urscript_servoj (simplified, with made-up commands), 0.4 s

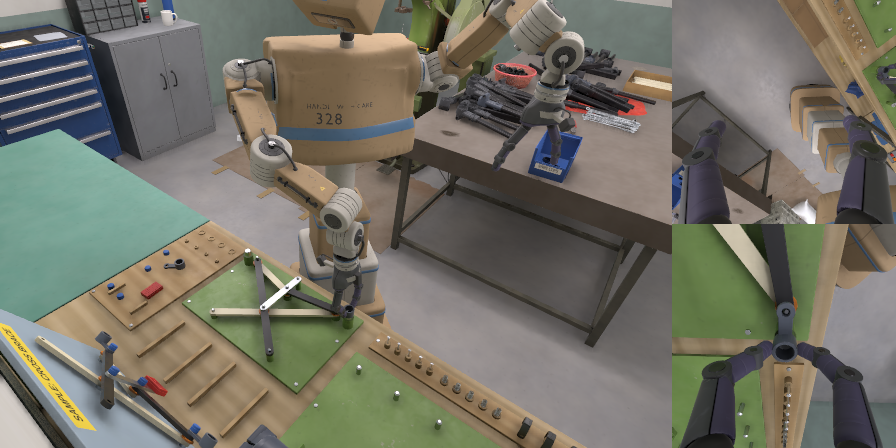R joints 74 -1 -95 48 -70 -10 10, 461 -89 71, 8 6 -100, -61 79 0, 24, tips 0 -19 146, 0 21 146. L joints 142 14 -146 71 -75 58 -141, 446 310 445, 0 0 -100, 0 -100 0, 126, tips 0 75 146, 0 -74 147. Torso joints 607. Base. Camera 1147 -311 900, -76 20 -61, 24 97 3
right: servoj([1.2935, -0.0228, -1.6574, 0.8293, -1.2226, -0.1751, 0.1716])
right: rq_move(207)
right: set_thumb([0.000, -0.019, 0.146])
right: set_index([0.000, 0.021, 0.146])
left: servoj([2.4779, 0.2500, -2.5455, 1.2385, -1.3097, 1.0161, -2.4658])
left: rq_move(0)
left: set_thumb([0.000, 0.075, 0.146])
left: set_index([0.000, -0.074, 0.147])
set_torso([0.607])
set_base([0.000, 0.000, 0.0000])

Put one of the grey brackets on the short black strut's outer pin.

right: servoj([1.2764, -0.0369, -1.6705, 0.7937, -1.1990, -0.1711, 0.1514])
right: rq_move(237)
right: set_thumb([0.000, -0.013, 0.144])
right: set_index([0.000, 0.010, 0.143])
set_base([0.000, 0.000, -0.0003])
